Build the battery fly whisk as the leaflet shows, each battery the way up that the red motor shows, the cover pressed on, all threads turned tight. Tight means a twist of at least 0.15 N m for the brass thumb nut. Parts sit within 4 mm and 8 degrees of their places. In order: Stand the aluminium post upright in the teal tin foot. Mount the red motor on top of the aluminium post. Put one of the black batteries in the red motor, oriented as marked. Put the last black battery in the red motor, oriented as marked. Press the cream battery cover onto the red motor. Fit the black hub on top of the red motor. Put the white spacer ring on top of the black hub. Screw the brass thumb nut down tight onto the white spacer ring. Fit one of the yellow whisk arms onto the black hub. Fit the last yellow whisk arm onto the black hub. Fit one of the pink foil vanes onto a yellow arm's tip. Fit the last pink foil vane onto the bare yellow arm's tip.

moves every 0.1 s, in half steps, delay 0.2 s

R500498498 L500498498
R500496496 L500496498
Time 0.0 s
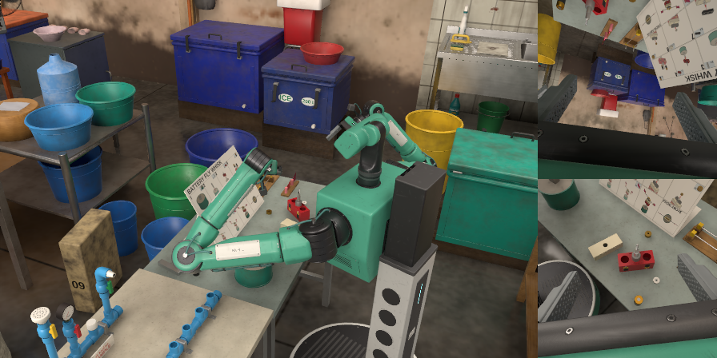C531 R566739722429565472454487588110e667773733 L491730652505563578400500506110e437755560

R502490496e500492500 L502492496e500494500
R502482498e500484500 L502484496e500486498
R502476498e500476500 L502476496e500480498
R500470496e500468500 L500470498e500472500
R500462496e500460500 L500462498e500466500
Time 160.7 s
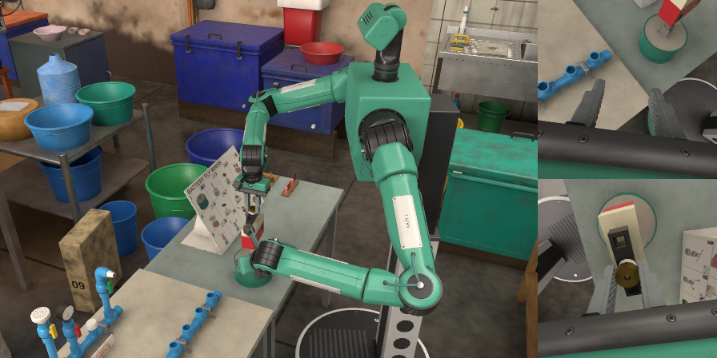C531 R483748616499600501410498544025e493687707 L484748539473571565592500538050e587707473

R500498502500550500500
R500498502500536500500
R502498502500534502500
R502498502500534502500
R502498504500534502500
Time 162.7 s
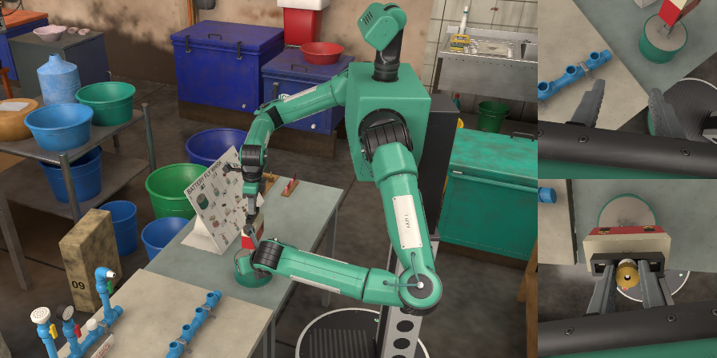C531 R482748616499600501514499599025e498700707 L484748540473571565592500538050e587707473

R502498502500492500500
R502498502500488500500
R502498502500490500500
R502498502500496500514
hold
hold
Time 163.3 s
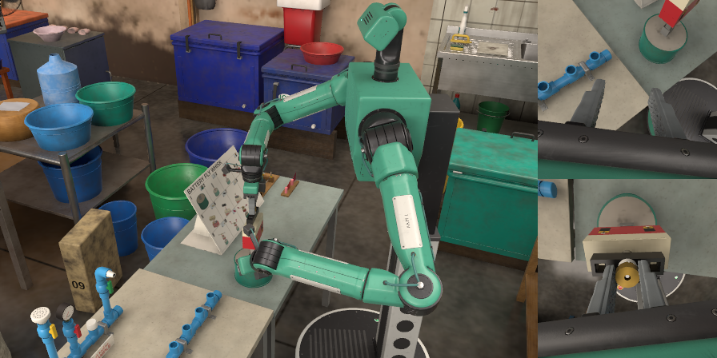C531 R482748616499600501508499600025e498699707 L484748540473571565592500538050e587707473

hold
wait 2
R504486502
R504472504
R502450510498498502500
R500438522498496502500
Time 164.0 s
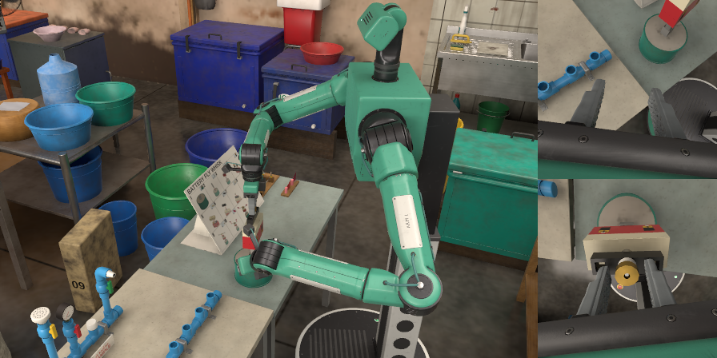C531 R483746616499600501508499600039e498699707 L484748540473571565592500538050e587707473

R498450554498492504500
R496472586496486508500
R496492608492482510500
R496498616492482510500
R496502616494482510500
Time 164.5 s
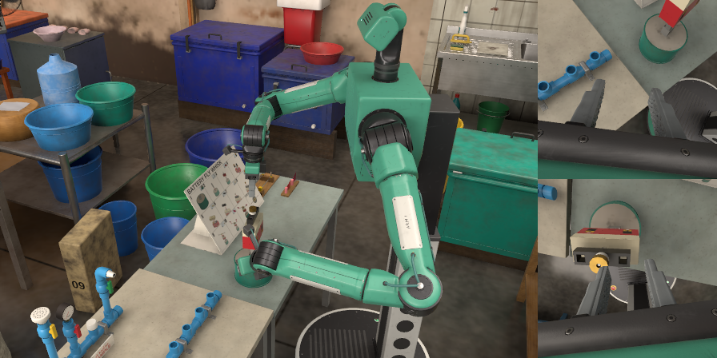C531 R482736629494600498500502600039e499693718 L484748539473571565592500538050e587707473

R496502612494480510500
R496502612494480510500
R496502612494482510500
R496502614494482510500
R496502614494480510500e598458588
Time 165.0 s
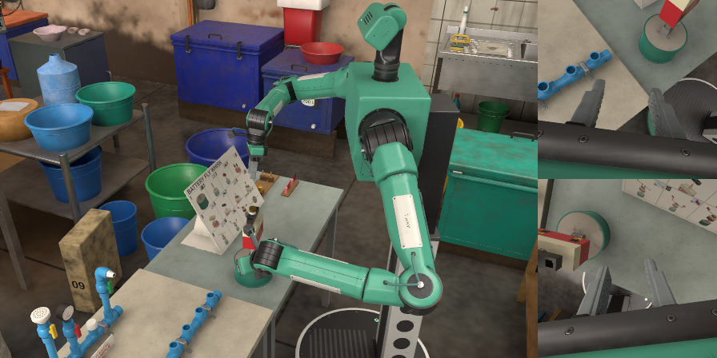C531 R481736660486598490482508598039e517687750 L484748539473571565592500538050e587707473

R496500614492480510500e602454578
R496500612492482510500e602454566
R496502612494482510500e598452556
R496502612494480512507
R496500612494480512500
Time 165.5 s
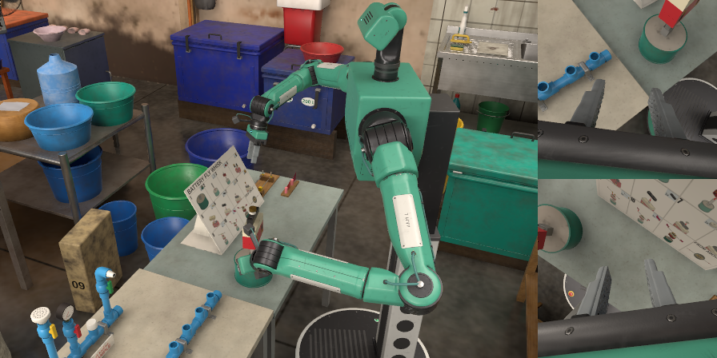C531 R480737690480596480464511593039e545676772 L484747540473571565592500538050e587707473

R496500612494482510500
R496502612494482510500
R496502612494480510500
R496504612492480512500
R496508610492480512500
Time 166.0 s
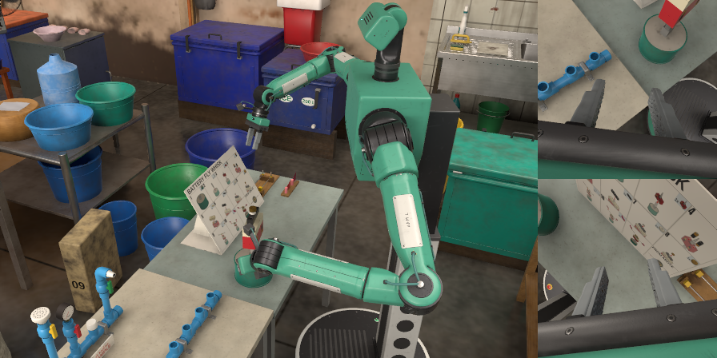C531 R479737720475592471447512584046e568665781 L484747540473571565592500538050e587707473

R498520606492480512500
R498534598492478514500
R498554588492476516500
R498572574492474516500
R500590554490476514500
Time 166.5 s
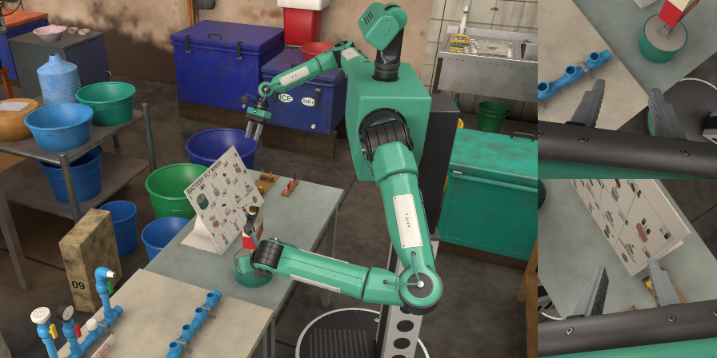C531 R478743749471586459431511571046e578660782 L484747540473571565592500538050e586707473

R500600536490478514500
R502608516492480514500e452560486
R504610504494480514500
R502608498494482514500
R504610496492484512500
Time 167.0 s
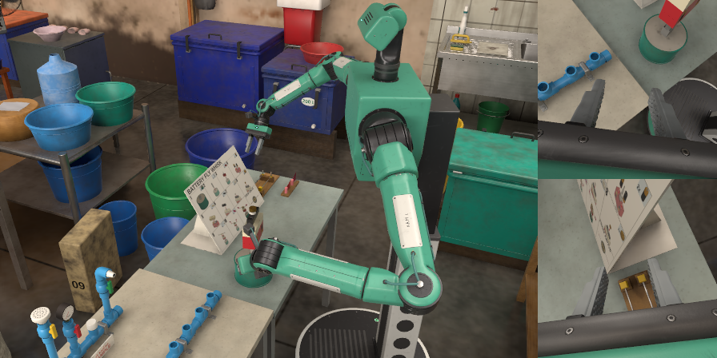C531 R477769760471578445417507555046e570671780 L484747540473571565592500538050e586707473

R504606496494484510500
R504598496494486510500
R504574496496490508500
R504548496498492506500
R502520498
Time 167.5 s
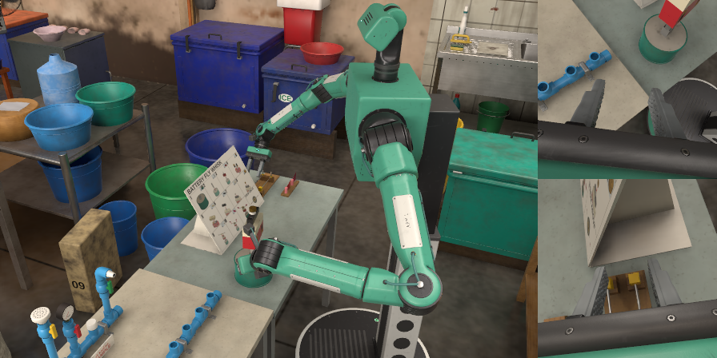C531 R477797759472571436409501541046e558694771 L484747540473571565592500538050e586707473

hold
hold
hold
R502498500
hold
R500498498
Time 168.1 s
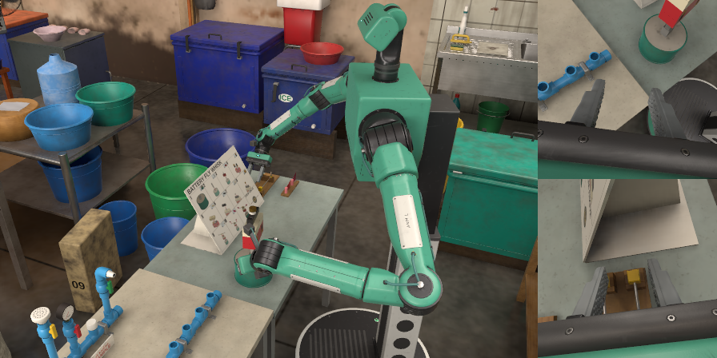C531 R477802759472571435408500539046e556700767 L484747540473571565592500538050e586707473

hold
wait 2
R500502500500500500495
R500506500500500500484
R496514498
R496520498
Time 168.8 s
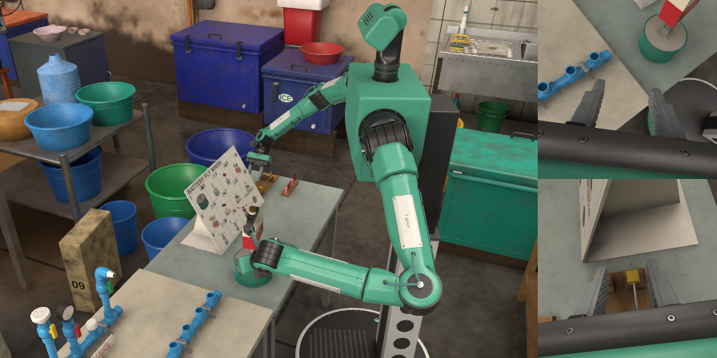C531 R477802759472571435408500539032e555701767 L484747540473571565592500538050e586707473

R496524494
R498524492
R498520490
R500512494
hold
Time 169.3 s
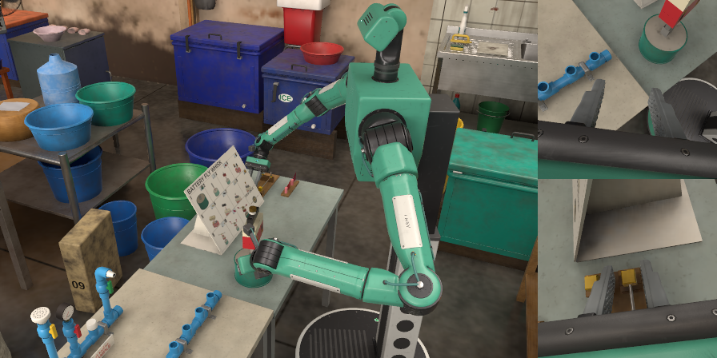C531 R476808758472571435408500539030e552706762 L484747540473571565592500538050e586707473

R502500500500500500500
R502498500500498500470
hold
R500498498500500500500
hold
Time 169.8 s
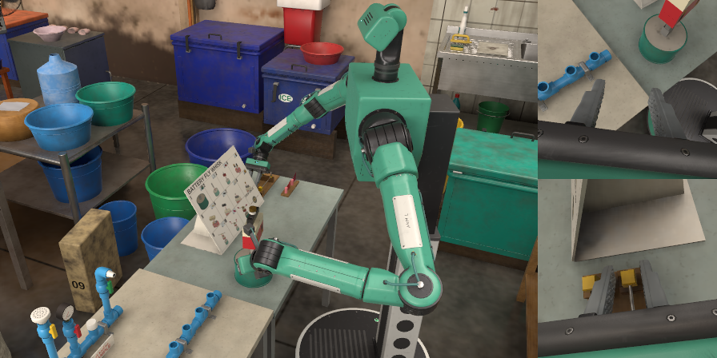C531 R476810758473571435408500538018e550708760 L484747540473571565592500538050e586707473

hold
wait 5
R502488498
R502472498
R502448498
R506428498
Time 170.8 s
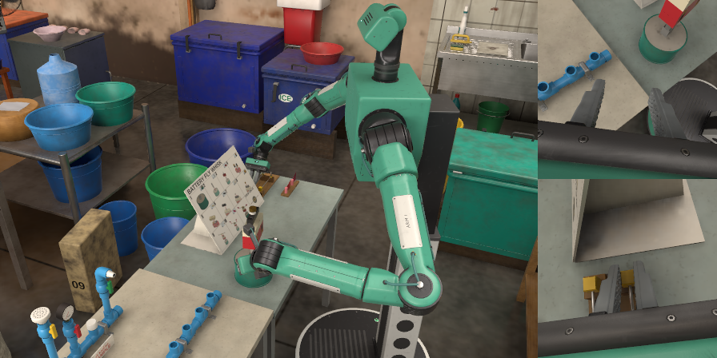C531 R475808758473571435408500538015e551707761 L484747540473571565592500538050e586708473

R520414494
R536408486498498502500
R546410468498496502500e554414546
R546414448500494500500
R534424424500494500500
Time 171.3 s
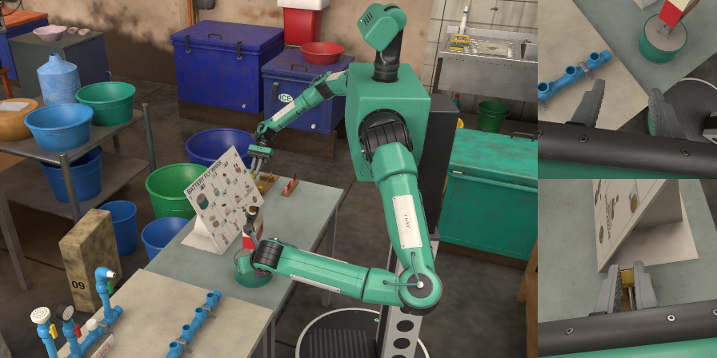C531 R481788755473571435407499538015e562691773 L484747540473571565592500538050e587707473

R522436406498492500500
R508448396498492500500
R498458392500492500500
R494464390500492500500
R492466390498492500500
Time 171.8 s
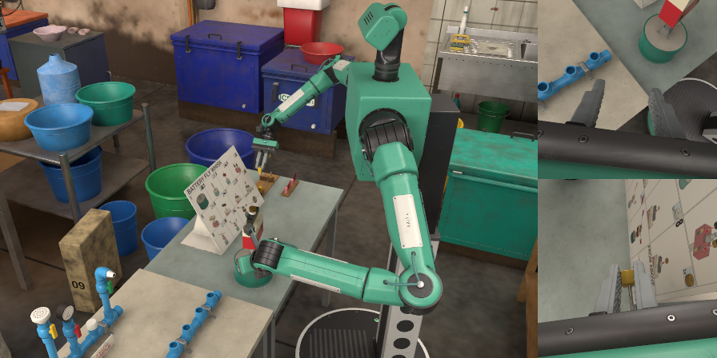C531 R486771732477571433405499532015e571675780 L484747540473571565592500538050e586707473

R492466390498494500500
R490466390500496500500
R490464390500496502500
R490464390500496502500e452510486
R490464392500496500500
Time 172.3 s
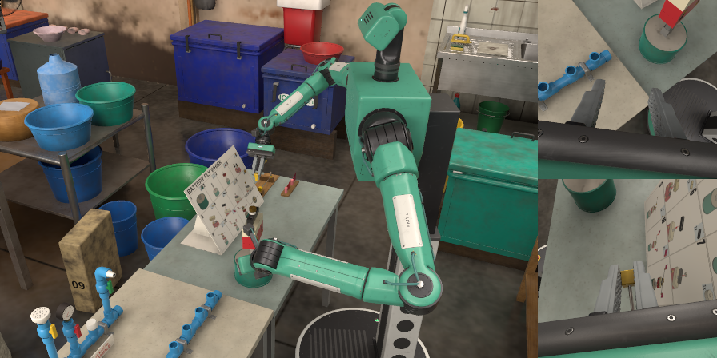C531 R483763703480571432404499527015e565677778 L484747540473571565592500538050e586707473

R490462392
R492462392
R492462392500498500500
R490460392
R490462392
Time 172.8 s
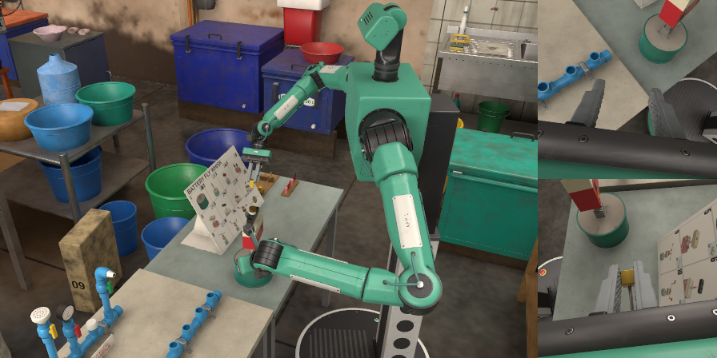C531 R480754673482571432403499525015e551681773 L484747540473571565592500538050e586707473

R492462392
R492462394e426516448
R492462398e426514444
R492466406e434514446
R496474428498498500500
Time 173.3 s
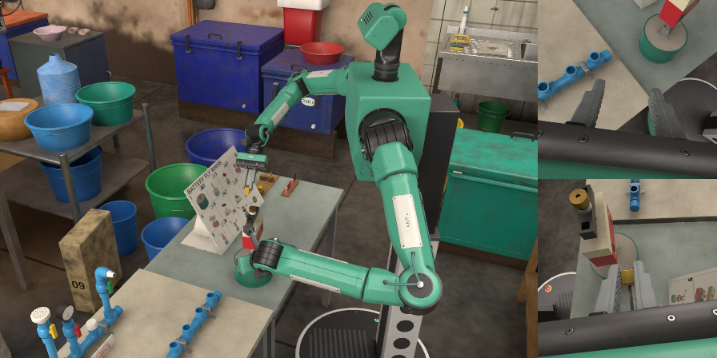C531 R476744644483571432403499524015e532686762 L484747540473571565592500538050e587707473

R498480454
R500490480
hold
R502498502
hold
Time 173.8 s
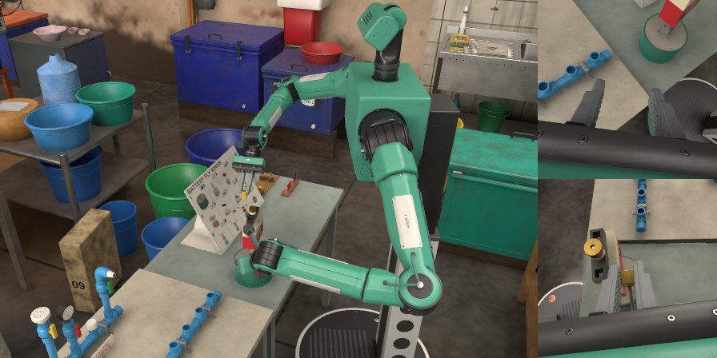C531 R475739630483570431403499523015e521688752 L484748539473571565592500538050e587707473

hold
hold
R504498502
R504498504
hold
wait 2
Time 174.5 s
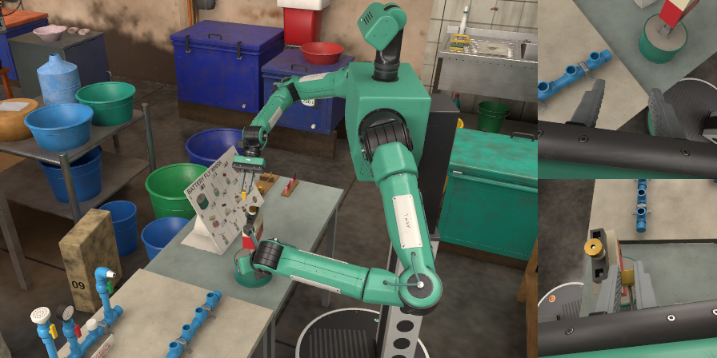C531 R475739630483570431403499523015e521688752 L484748540473571565592500538050e587707473

R508500496
R516500490
R528500480502500500500
R536500472
R540502470
R536502472
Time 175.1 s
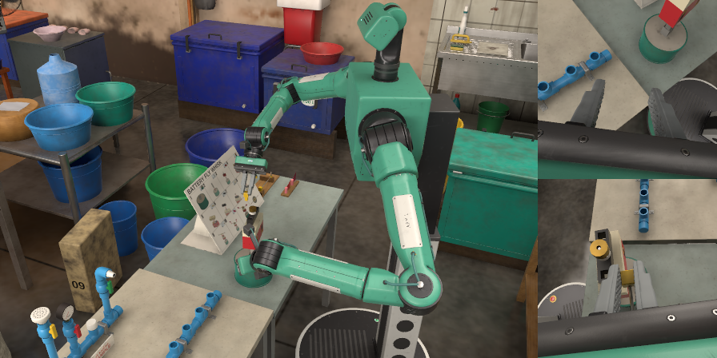C531 R477739628483571431403499523015e520690751 L484748540473571565592500538050e587707473

R524506482
R514510492
hold
hold
hold
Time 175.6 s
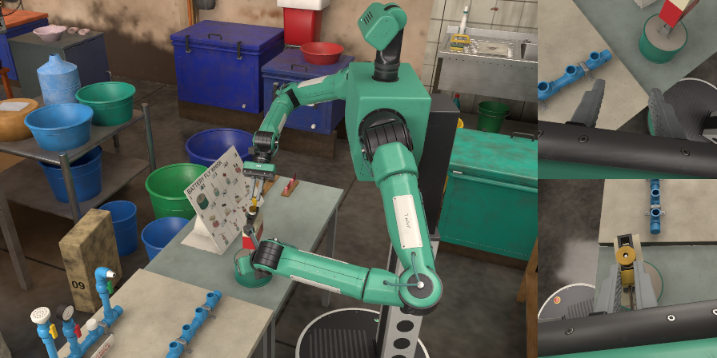C531 R484741622483571432403499523015e520694748 L484748540473571565592500538050e587707473

R502500502
hold
R502504500502500498500
R502508500
R502510502500500500500
R502510502
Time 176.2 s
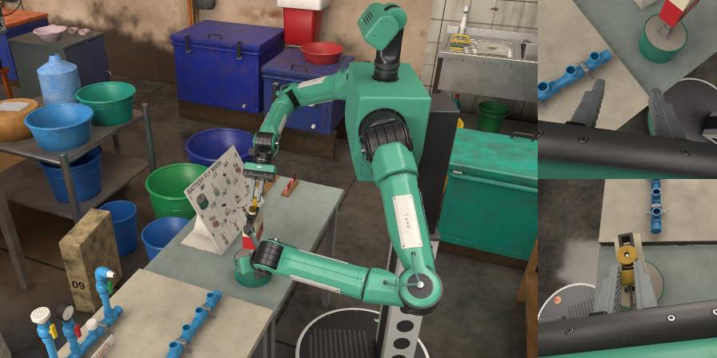C531 R485742622484571432403500523015e519695747 L484747540473571565592500538050e587707473

R502510502
R504510502
R504510502e498498500
R502510502
R502510502
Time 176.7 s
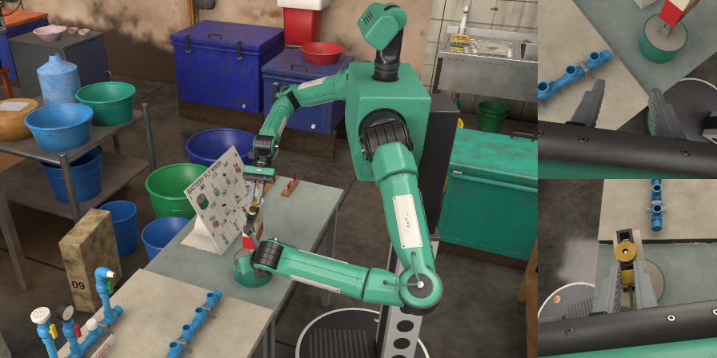C531 R484745622484572432403500523015e520696747 L484748540473571565592500538050e587707473

R502510502
R502510502
R502512502
R502498502
hold
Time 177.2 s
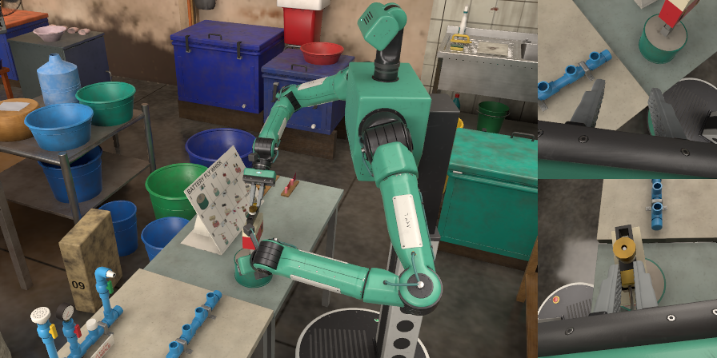C531 R484747622484571431403500523015e520696747 L484747540473571565592500538050e587707473

hold
hold
hold
hold
hold
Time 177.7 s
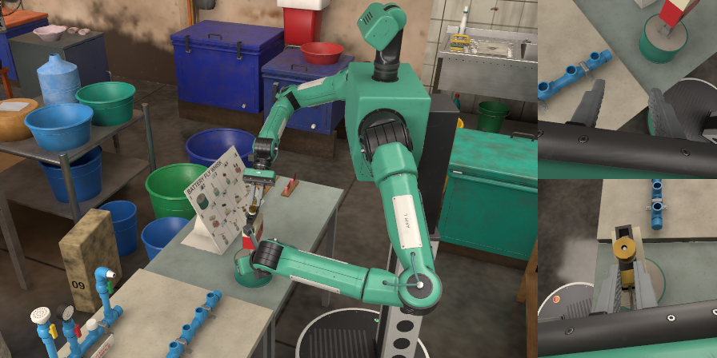C531 R484747621484572432403500523015e520696747 L484748539473571565592500538050e587707473

R502498502500500500515
hold
hold
hold
hold
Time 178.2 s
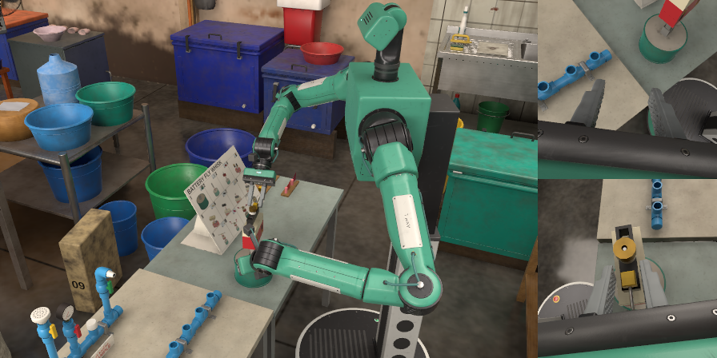C531 R484747622484572432403500523030e520696747 L484748540473571565592500538050e587707473

hold
R504490508
R506478518
R508462530500502500500
R512452542500504498500
R514452564498514488500
R516462584498526476500e552456562
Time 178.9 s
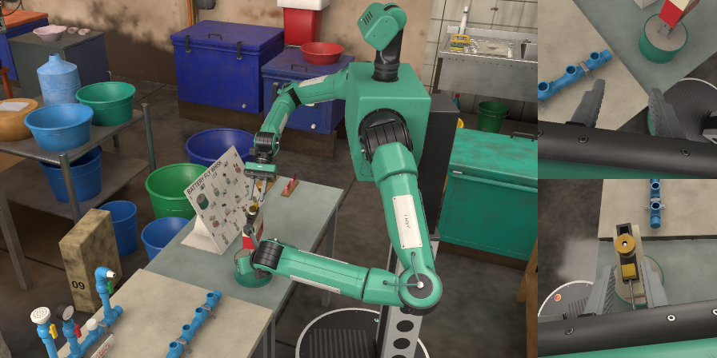C531 R485742626483572432403500524030e521694750 L484748540473571565592500538050e587707473

R518478600498540462500e566456566
R518490608498552454500e578460566
R520498614498558452500e586460562
R520500614498558452505e588456558
R520504614498560452500e588454550
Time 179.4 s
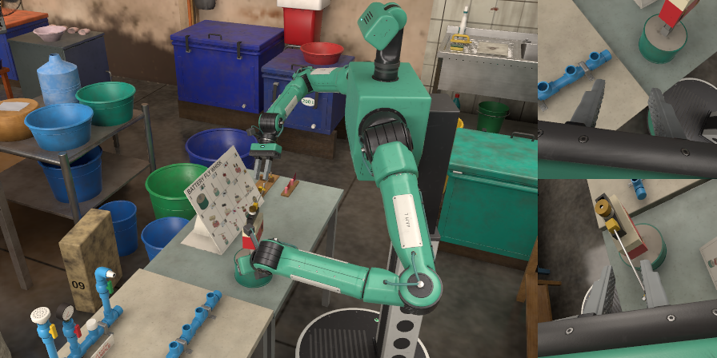C531 R490735650483575436421528554030e537683766 L484747540473571565592500538050e587707473

R518506612496562452500e586452542
R518512612496564452500
R518518612498566452500
R518524612498568452500
R516530610498568454500
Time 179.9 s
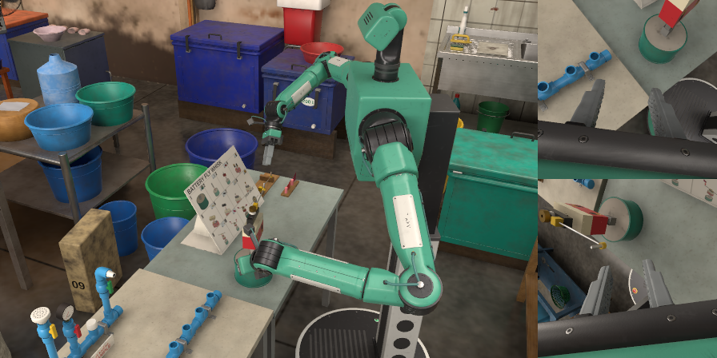C531 R495737681482580443482554582035e561670779 L484747540473571565592500538050e587707473

R516536608498570454500
R516542604498572456506
R514552602496574458500
R512558598496574458505
R508564594498572460500
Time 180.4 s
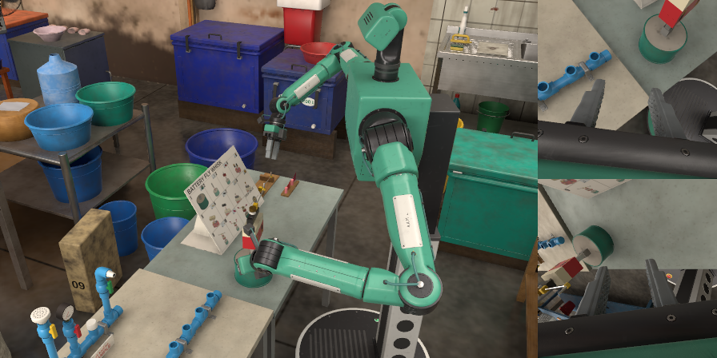C531 R499746710483586452557549566041e578661782 L484747540473571565592500538050e586707473

R504570590498570462500
R498576584498566468500
R494580578500560470500
R486584572500554474500
R478586566500548478500e458538492
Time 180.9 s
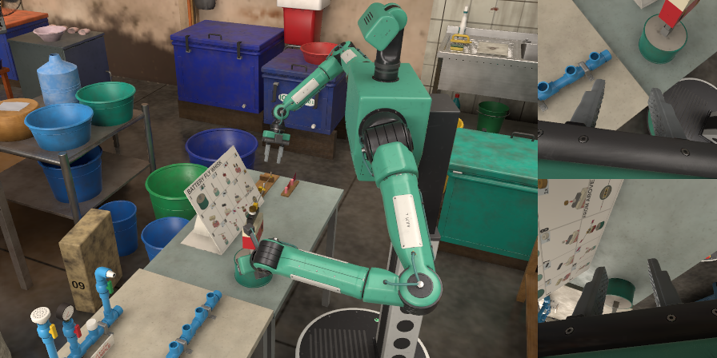C531 R500765734484590459597523512046e580661782 L484747540473571565592500538050e586707473

R472590558500542482500
R466590552500536486500
R466590544500528488500
R466582536500524490500
R474562524500516494500
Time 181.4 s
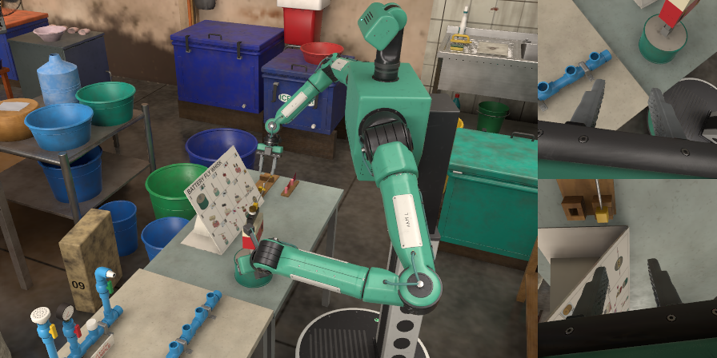C531 R493789751485592464596505472046e569673780 L484747540473571565592500538050e586707473

R484538516502510496500
R492518508
hold
hold
hold
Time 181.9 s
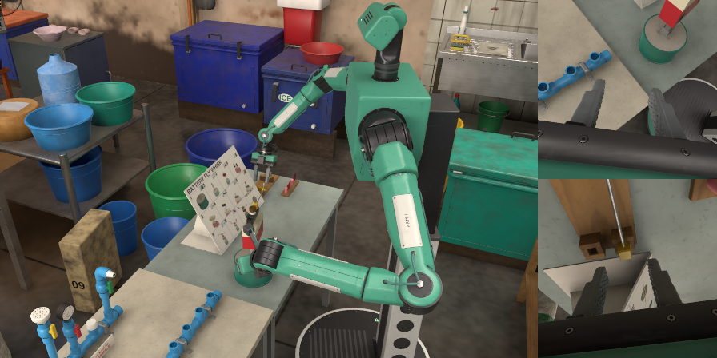C531 R487802756486593465592500462046e560684775 L484747540473571565592500538050e587707473

hold
hold
hold
R502496498
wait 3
R500504498500500500495
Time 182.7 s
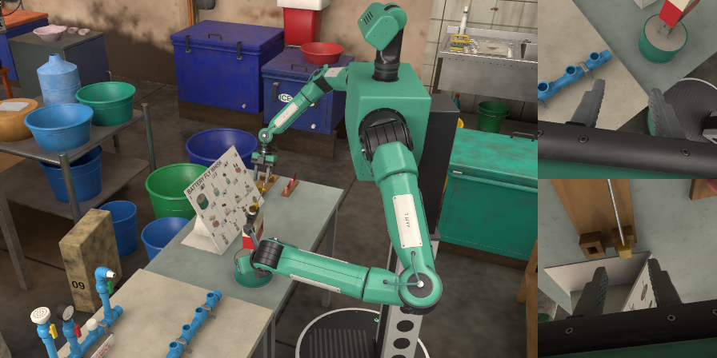C531 R487801756486593465592500462046e560684775 L484747540473571565592500538050e587707473

R500510496500500500484
R498518494
R498524494
R500528494500502500500
R500528494
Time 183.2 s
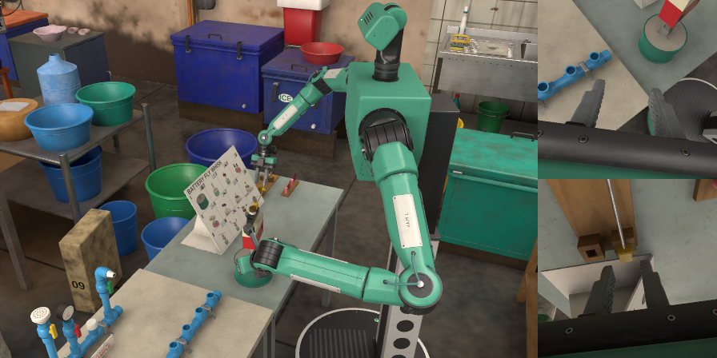C531 R487805755486593465592500462030e559686774 L484747540473571565592500538050e586707473

R500522496
R500514496
R502506498
hold
hold
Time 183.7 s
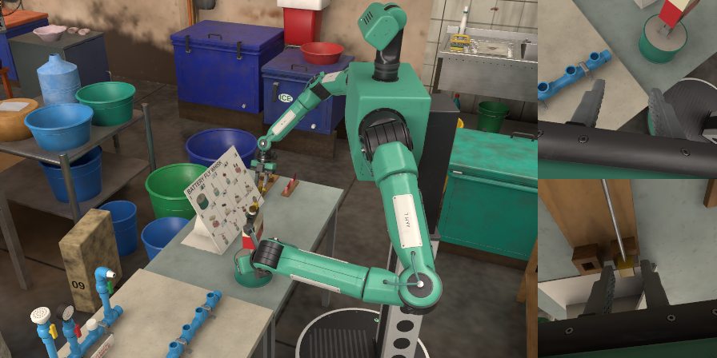C531 R486811754486593465592500461030e556691771 L484747540473571565592500538050e587707473

R502498500500500500470
hold
hold
hold
hold
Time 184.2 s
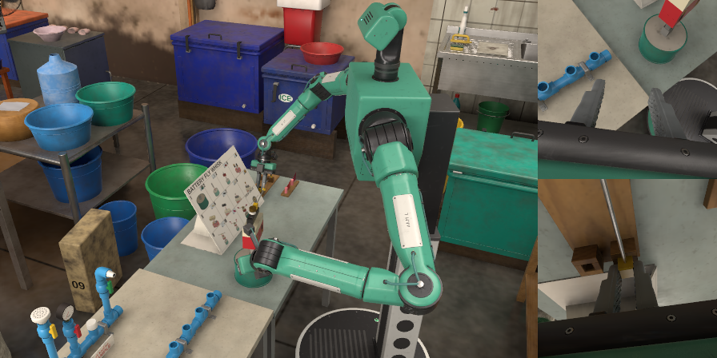C531 R486811754486593465592500461015e556691771 L484747540473571565592500538050e587707473

hold
R502486500
R502472500
R502450498500498502500
R502432494502494504500
R508418480508480516500
R514416458514462528500
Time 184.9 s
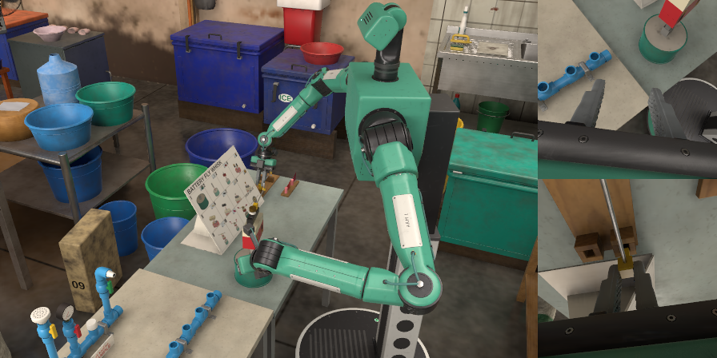C531 R486803754485593466592501462015e558687773 L484747540473571565592500538050e587707473

R514418438522448534500
R508420426528442536500
R496420420530444532500
R486424420530450528500
R472426420528456522500
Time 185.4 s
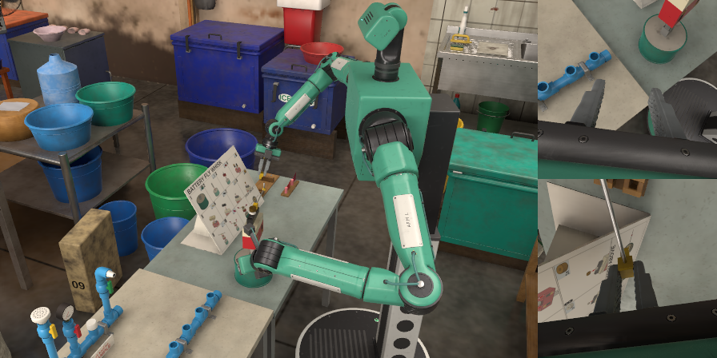C531 R489782740473593475596529504015e568672780 L484747540473571565592500538050e587707473

R464430422526460516500
R458432422524466512500e452510488
R456436420524468510500e440512484
R456438416526466510500e430516478
R460442412528462508500e420520470
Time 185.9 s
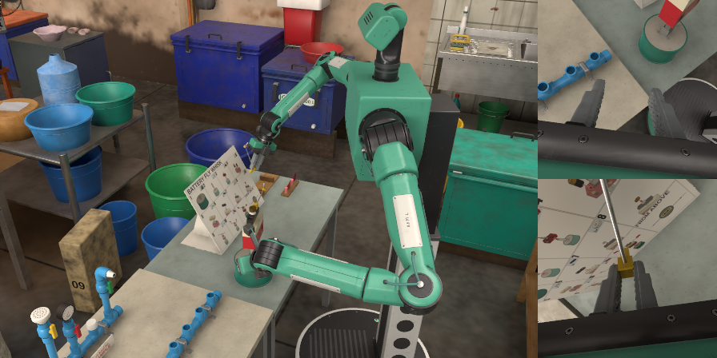C531 R479763718465593487580537547015e564671779 L484747540473571565592500538050e586707473

R466448408532458506500e408522460
R472456404536454504500e396520450
R480462398540450500500e384516436
R486468396544446496500e378510422
R494474394546442492500e376506405
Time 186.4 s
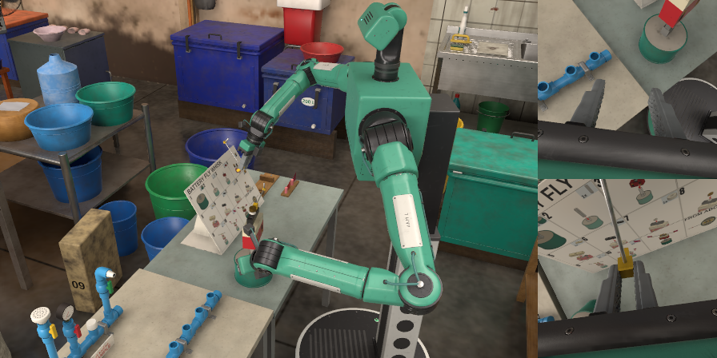C531 R469750694463593501553521582015e541676770 L484748540473571565592500538050e587707473

R500480394546440486500e378496394
R506484392544438478500e384488382
R510488392542436472500e395482372
R512490392538436468500
R512490392534436464500
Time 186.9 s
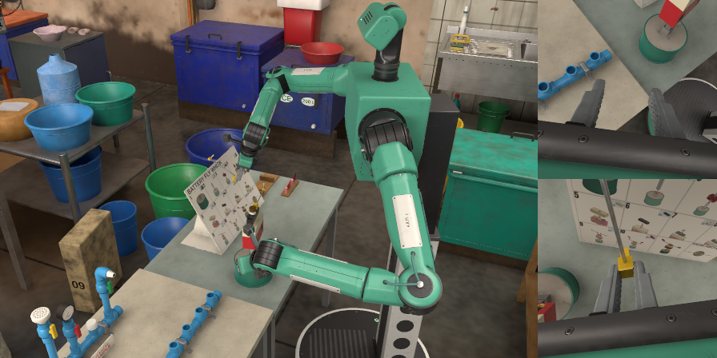C531 R468744665470593521500478598015e509676745 L484747540473571565592500538050e587707473

R514490390528436458500
R514490390524434454500
R514490390518434452500
R514490392512436452500
R514490396504438452500
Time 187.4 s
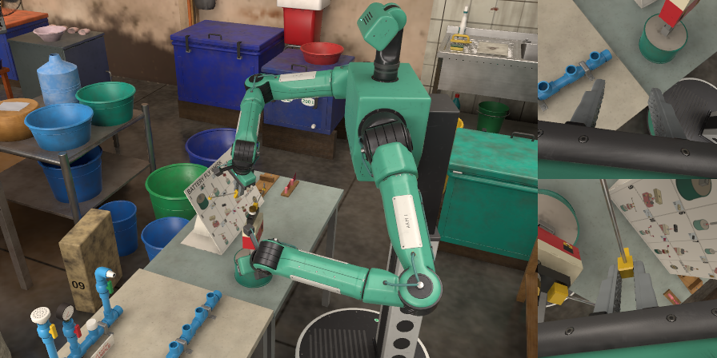C531 R470742636489593536436466569015e489671709 L484748539473571565592500538050e587707473

R514492404500442456500
R512494428498456466500
R508494452496470478500
R504496478496486488500
hold
